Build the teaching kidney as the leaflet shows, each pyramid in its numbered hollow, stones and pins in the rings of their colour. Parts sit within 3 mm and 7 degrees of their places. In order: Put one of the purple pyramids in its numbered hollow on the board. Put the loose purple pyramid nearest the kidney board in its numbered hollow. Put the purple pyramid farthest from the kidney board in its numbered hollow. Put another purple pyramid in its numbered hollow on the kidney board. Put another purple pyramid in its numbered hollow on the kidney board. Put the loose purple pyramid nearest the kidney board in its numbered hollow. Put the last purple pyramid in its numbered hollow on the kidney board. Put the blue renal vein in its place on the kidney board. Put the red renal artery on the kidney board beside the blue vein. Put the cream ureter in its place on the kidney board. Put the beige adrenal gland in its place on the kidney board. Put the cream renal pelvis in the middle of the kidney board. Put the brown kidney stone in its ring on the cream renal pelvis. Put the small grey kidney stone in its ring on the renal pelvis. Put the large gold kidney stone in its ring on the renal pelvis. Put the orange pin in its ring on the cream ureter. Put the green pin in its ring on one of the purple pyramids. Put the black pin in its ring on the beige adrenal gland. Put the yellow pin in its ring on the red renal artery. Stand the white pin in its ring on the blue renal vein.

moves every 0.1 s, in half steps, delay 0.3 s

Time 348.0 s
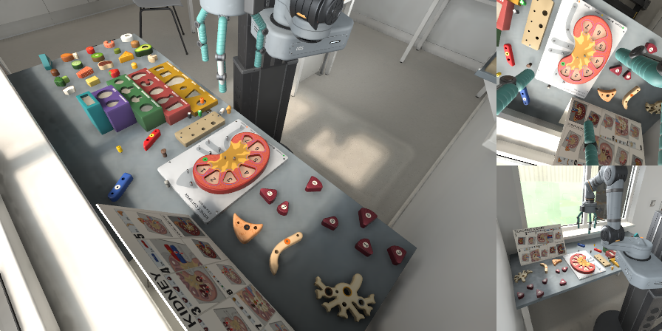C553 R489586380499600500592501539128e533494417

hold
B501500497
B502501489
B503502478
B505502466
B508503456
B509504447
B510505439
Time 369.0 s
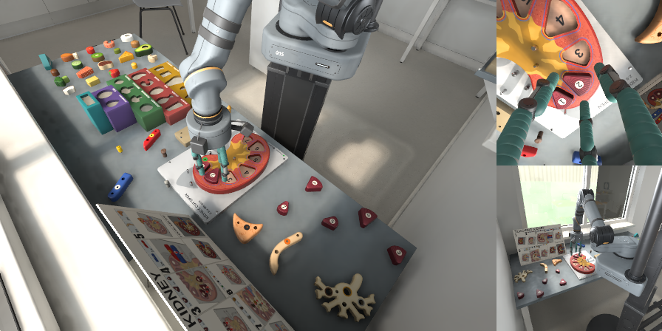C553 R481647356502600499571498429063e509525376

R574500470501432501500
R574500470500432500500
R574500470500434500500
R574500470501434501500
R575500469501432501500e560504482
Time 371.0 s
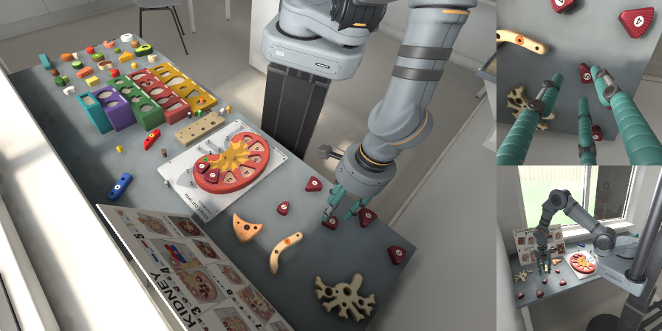C553 R561645323495600495484505599050e566522359

R575500469499432499500e537518496
R577500470499432499500
R575500469497432497500
R574502468497434497500
R570512472497438497500
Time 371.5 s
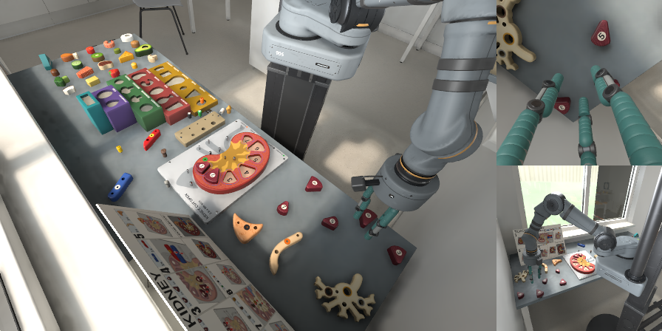C553 R581645314500600492429506570050e576526357

R561524475497446497500
R539532484498466496500
R515530492500484497500
R501518499499496499500
hold
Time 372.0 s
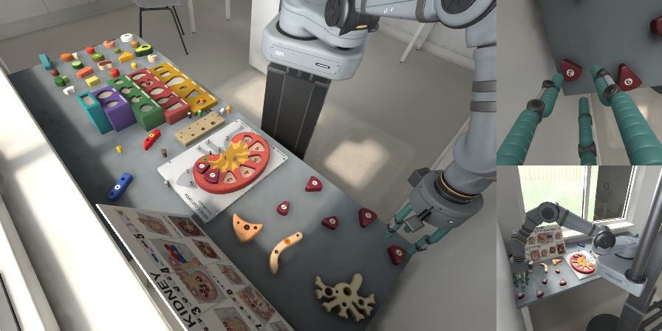C553 R600648307506600493402507519050e583534353

R500500500
hold
R499502499
R500512494
R501524490
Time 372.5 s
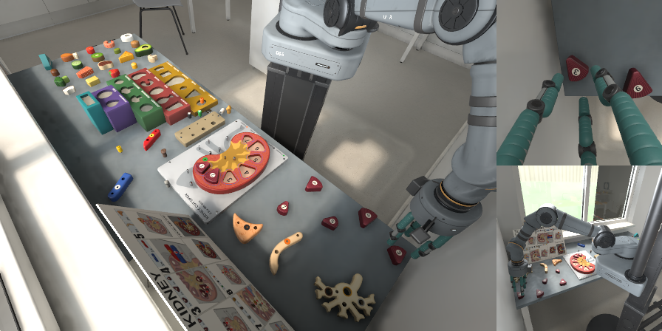C553 R602652306507599492401508512050e584537351

R502532489
R502536489
R501532493
R501526496499502499478
R501514499
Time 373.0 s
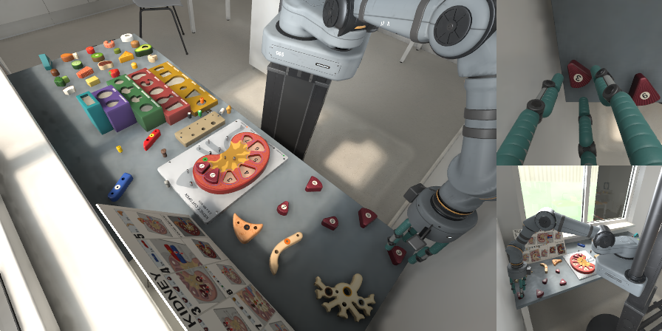C553 R603658304507599493401508512050e584542350

R500504500500500500500
hold
hold
hold
R500498500
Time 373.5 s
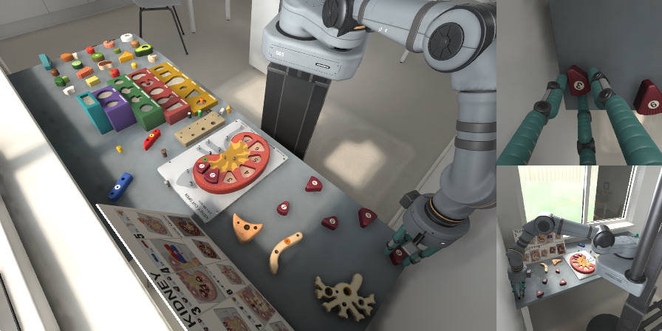C553 R603662303507599493401508513035e584547348

R501484499500500500493
R500466500
R494438503500504500500
R485422508500510500500
R455434521501530501500
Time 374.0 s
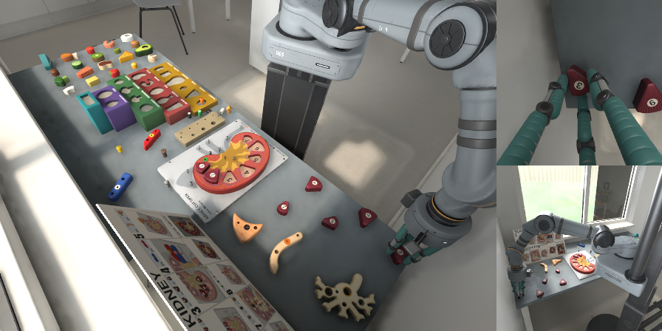C553 R603660303507599493401508513034e584546348

R426464535503550503500
R410486542504560501500e465460520
R404496545504564501500
R403500546503566503500
R404502545504566504500
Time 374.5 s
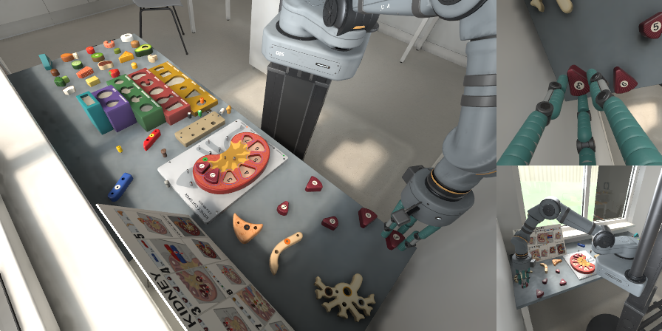C553 R592645308505599491408508538034e579530353

R401502545506566503500
R401502545504566501500
R404500545503564500500
R405500546504566501500
R405500546504566501500
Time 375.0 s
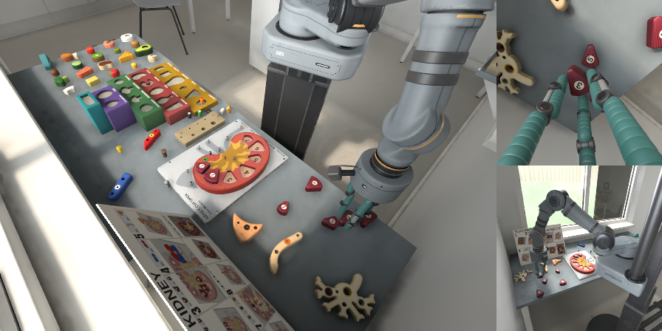C553 R566645320500600493447506584034e567522357

R404500545503566500500e440496518
R404500545504564498500e437498521
R404500545504564498500
R405500543503564500500
R407500544503564500500
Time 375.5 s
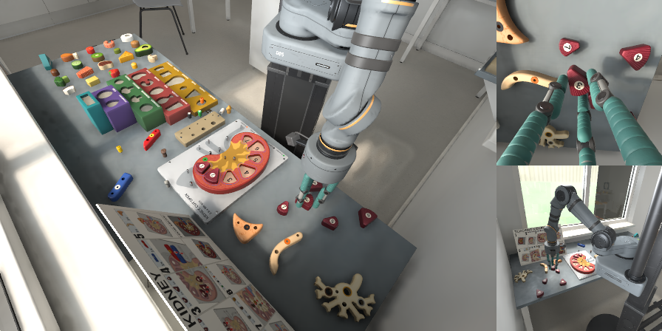C553 R540645333497600496506504600034e551519361

R407500544501564499500
R404500545501566499500
R404500545501566499500
R405500543501564499500
R414506540501558499500
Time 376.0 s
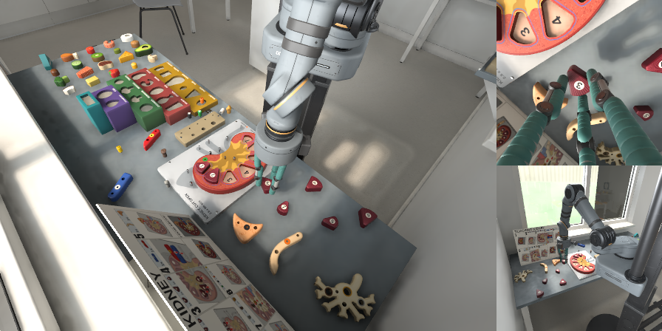C553 R514645345498600499561502579034e532518366

R423512535501552499500
R453520522500534500500
R482524508499514501500
R497516500
hold
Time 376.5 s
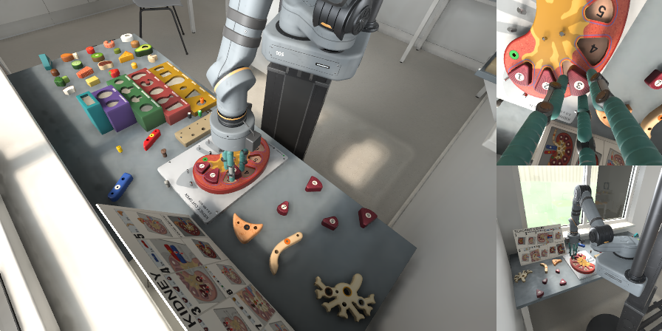C553 R491647355500600500593499536034e513520373

hold
hold
R499508501504500507500e520510496
R497514503506500514500e532518495
R499516501505500513500e525518493
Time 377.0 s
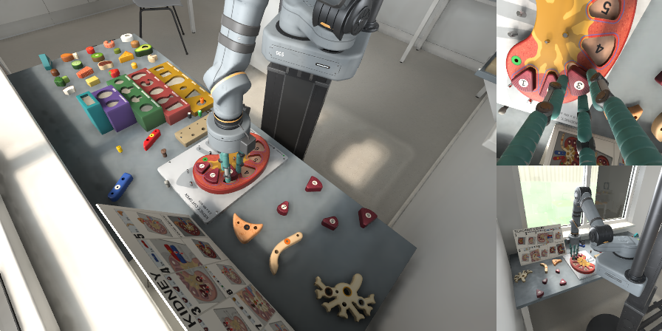C553 R490650356500600500594500533034e510523372

R500518500503500508500e512516492
R499516499e501514490
R500514500e497510494
R500506500e496504496
R501504501e499502499
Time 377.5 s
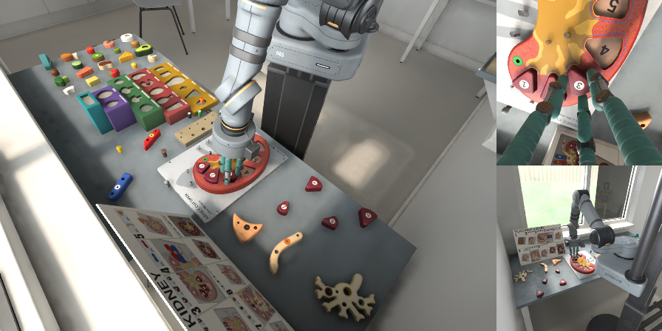C553 R490654356492600503594507533034e515526371

Re500500500
hold
R500502500500500500510
R500502500500500500508
hold
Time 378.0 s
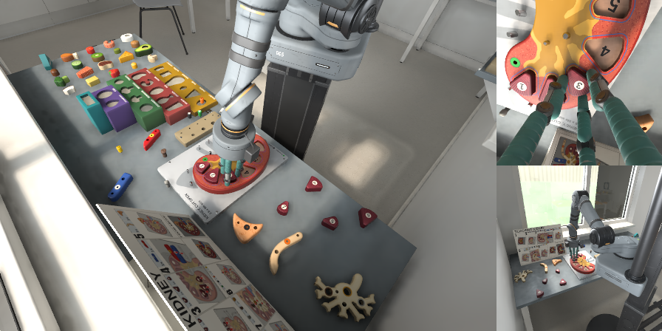C553 R490655356492600503594507533034e514528370

R500500500
R500498500
R500484500
R506466500
R527454500499498499500
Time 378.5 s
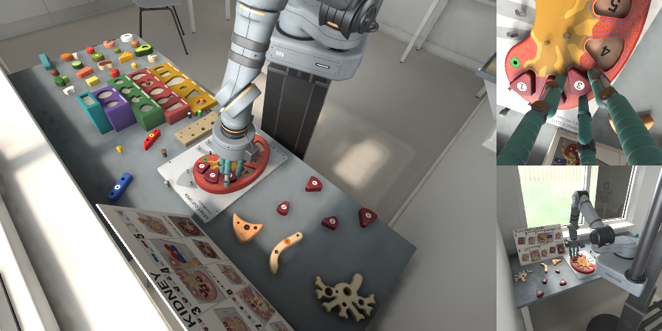C553 R490655356492600503594507533042e514528370

R554454501500494497509
R584470501500490497500
R605490502500488497500
R613500504498488496500
R615500503500488494500e574492500
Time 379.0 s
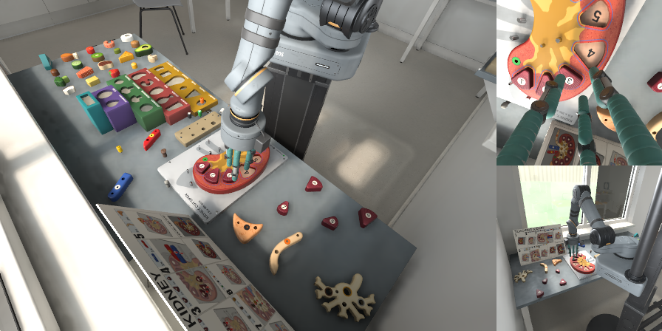C553 R498646356493600502593506536046e520520373

R613500502500488494500e577494503
R615502503500488494500
R613502504500486494500
R610502502500486494500
R599512502500490494500
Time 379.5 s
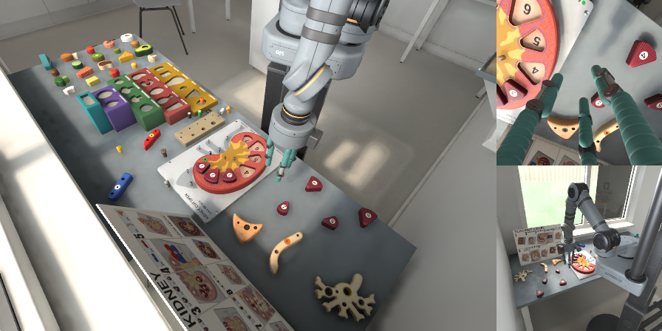C553 R528645357496600501589503546051e540516373

R584524501498492496500
R551532501500494497500
R521532501
R503520500
hold
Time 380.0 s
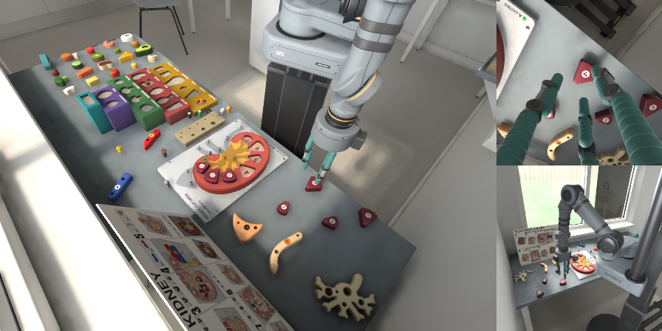C553 R554649357499600500584501555051e558517372

hold
hold
R501512496
R501526493
R503534491
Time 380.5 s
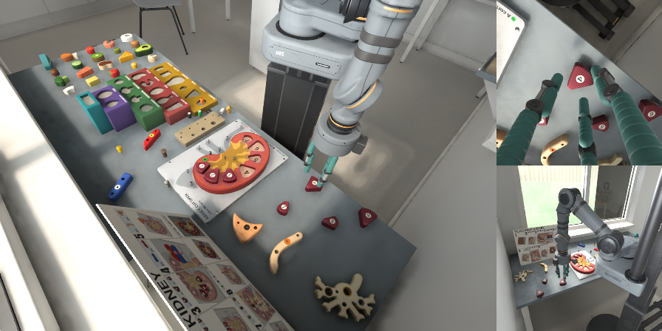C553 R555652357500600500583500555051e559521369

R503536494
R501532499
R501526499500500500478
R500514500
hold
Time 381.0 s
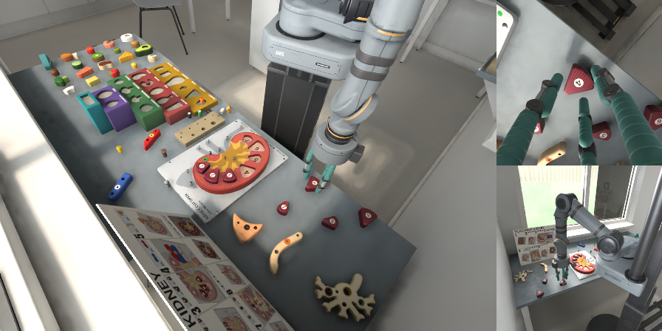C553 R556660356500600500583500555051e559527365

hold
hold
hold
R500498500
R500484500
